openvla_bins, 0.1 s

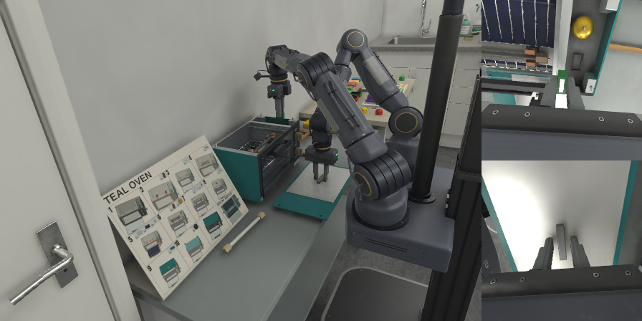R 307 64 1291, 8 89 44, -85 -17 50, 26. L 156 -189 1339, 9 90 44, 51 -42 75, 14. Base. Camera 667, -9 -89 -45

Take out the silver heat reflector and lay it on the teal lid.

128 128 128 128 128 128 61 131 135 139 128 128 128 0 128 128 128
